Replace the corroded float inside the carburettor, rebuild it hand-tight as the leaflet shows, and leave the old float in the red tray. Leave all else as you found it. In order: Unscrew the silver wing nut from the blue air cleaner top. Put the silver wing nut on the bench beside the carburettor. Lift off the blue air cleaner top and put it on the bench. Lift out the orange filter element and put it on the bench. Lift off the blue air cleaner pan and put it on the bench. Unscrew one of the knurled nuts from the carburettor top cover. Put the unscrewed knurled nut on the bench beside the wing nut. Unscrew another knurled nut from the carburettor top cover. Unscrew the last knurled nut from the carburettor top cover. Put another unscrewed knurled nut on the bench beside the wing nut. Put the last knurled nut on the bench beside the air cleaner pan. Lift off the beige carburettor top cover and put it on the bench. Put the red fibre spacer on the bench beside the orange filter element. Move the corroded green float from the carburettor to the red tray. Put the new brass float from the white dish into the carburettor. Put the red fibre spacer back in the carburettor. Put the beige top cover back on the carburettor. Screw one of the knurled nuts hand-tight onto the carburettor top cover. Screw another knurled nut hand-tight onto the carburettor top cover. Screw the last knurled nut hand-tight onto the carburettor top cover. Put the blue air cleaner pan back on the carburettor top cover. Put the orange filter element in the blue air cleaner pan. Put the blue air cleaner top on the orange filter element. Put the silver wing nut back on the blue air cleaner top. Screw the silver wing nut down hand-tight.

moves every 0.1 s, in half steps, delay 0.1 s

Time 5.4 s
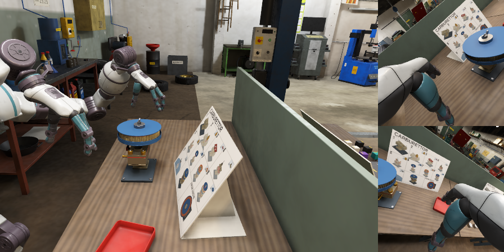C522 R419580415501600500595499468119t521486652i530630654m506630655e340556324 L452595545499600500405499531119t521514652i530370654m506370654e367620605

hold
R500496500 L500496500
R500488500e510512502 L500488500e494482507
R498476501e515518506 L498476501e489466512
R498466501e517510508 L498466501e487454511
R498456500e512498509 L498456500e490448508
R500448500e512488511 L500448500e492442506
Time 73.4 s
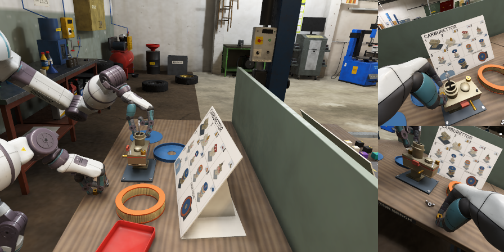C522 R424636436502598521600496508003t521542653i524574655m509556579e343579319 L455605492504595469400503497015t521467653i523417655m509446593e356613579

Rt500499500i500501500
hold
Rt500499500
Rt500499500i500500499
Rt500497500i499502500
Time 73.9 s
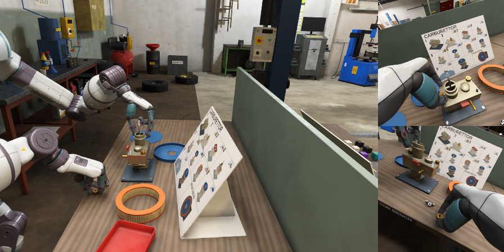C522 R424637436502598521600496508005t521540653i524576655m509556579e343579320 L455605492504595469400503497015t521467653i523417655m509446593e356613579

R498498500t500492500i499507500m500499503
R494480498t500489500i498509500m500499504
R496456496500498500500i499506500m500499509
R512424506500492500500t500498500i500502500m500500506e520464495
R533404521500486500500m500500503e544462506
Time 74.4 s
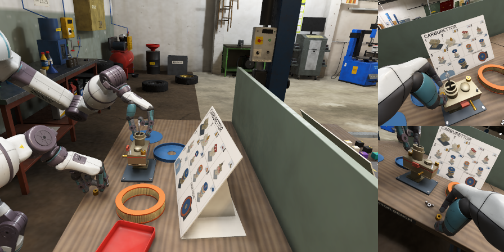C522 R423633436502598521600496508019t521530653i522585655m509555584e342577319 L455605492504595469400503497015t521467653i523417655m509446593e356613579

R557402538500478500500t500502500m500500503e563468522
R570416547498472502500
R574418549498468500500m500500503
R572420547500466500500m500500503
R572432549500464500500
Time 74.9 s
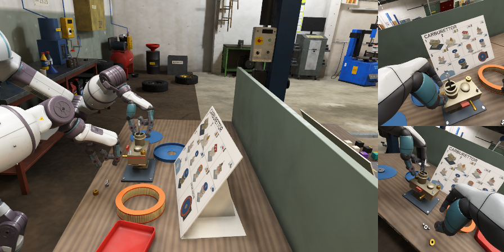C522 R436611445498598519596497528017t521532653i523585655m509554590e357570324 L455605493504595469400503497015t521467653i523417655m509446593e356613579

R576452551500462498500m500500502
R580470555500462498500
R584478555500462498500e571488567
R580486553500466498500
R566498545500472498500
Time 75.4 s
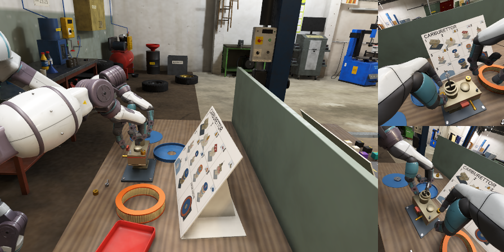C522 R455599458492598517582497558017t521532653i523585655m509554592e375566339 L455605492504595469400503497015t521467653i523417655m509446593e356613579

R537528525500484500500
R510546506
R496540496500500498500
R494516496
hold
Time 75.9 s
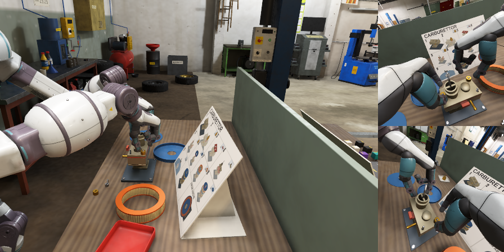C522 R464605463489598515573497568017t521532653i523585655m509554593e382569347 L455605492504595469400503497015t521467653i523417655m509446593e356613579

hold
hold
hold
hold
R496512500t500501500i500497500 L498520502t500497500i500503500
